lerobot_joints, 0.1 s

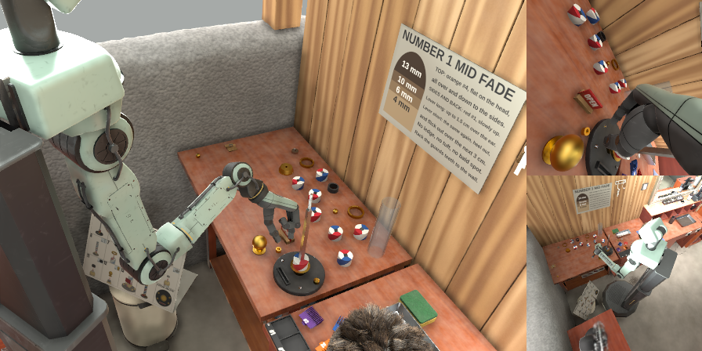R joints 9 3 106 -37 -82 12, 515 -206 842, -27 -39 -88, 83 -56 -1, 13, tips 19 33 149, 20 78 152, 8 52 89, -13 49 79. Torso joints 672. Base. Camera -323 -575 1836, 68 37 -64, 51 -86 5
{"j1.pos": 9.3, "j2.pos": 2.5, "j3.pos": 106.1, "j4.pos": -36.7, "j5.pos": -82.2, "j6.pos": 11.6, "grip.pos": 11, "thumb_x.pos": 18.7, "thumb_y.pos": 33.1, "thumb_z.pos": 148.6, "index_x.pos": 20.5, "index_y.pos": 78.5, "index_z.pos": 152.4, "middle_x.pos": 8.3, "middle_y.pos": 52.1, "middle_z.pos": 89.4, "ring_x.pos": -13.2, "ring_y.pos": 48.6, "ring_z.pos": 79.3, "t1.pos": 671.7, "forward.pos": 0.0, "left.pos": 0.0, "turn_left.pos": 0.0}

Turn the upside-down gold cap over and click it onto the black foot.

{"j1.pos": 18.2, "j2.pos": -0.6, "j3.pos": 111.9, "j4.pos": -20.1, "j5.pos": -77.6, "j6.pos": 8.0, "grip.pos": 14, "thumb_x.pos": 19.7, "thumb_y.pos": 32.1, "thumb_z.pos": 148.6, "index_x.pos": 20.5, "index_y.pos": 80.5, "index_z.pos": 150.4, "middle_x.pos": 8.3, "middle_y.pos": 52.1, "middle_z.pos": 89.5, "ring_x.pos": -13.2, "ring_y.pos": 48.6, "ring_z.pos": 79.5, "t1.pos": 671.7, "forward.pos": 0.1, "left.pos": 0.0, "turn_left.pos": 0.0}
